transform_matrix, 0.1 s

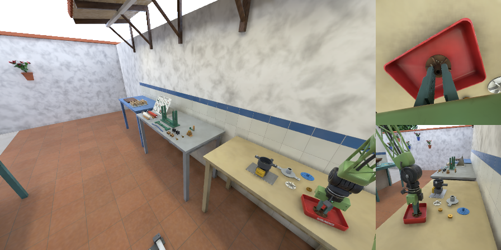R 772 -121 14, 0 1 -100, 17 99 1, 16. Base. Camera 16 247 740, 74 51 -43, 57 -82 0
matrix: -0.986 0.166 -0.004 0.772 0.166 0.986 0.006 -0.121 0.005 0.005 -1.000 0.014; gripper: 0.016
base: 0.000 0.000 0.000

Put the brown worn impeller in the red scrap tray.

gripper: 0.028
